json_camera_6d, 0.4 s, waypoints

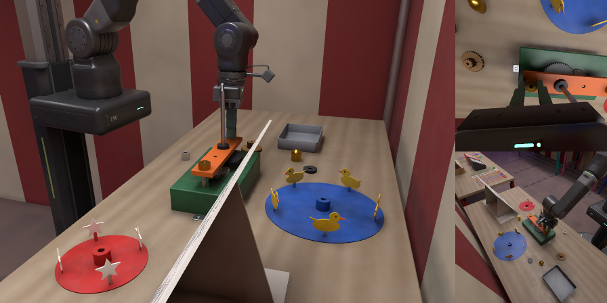R 10 -50 951, -2 94 33, -12 33 -94, 24. Base. Camera 426, -1 -93 -38
{"arm": {"position": [0.010, -0.050, 0.951], "rotation": [0.993, 0.052, -0.105, -0.116, 0.326, -0.938], "gripper": 0.024}, "base": [0.000, 0.000, 0.000]}

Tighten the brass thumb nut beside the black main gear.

{"arm": {"position": [0.010, -0.050, 0.951], "rotation": [0.992, 0.051, -0.112, -0.123, 0.309, -0.943], "gripper": 0.038}, "base": [0.000, 0.000, 0.000]}
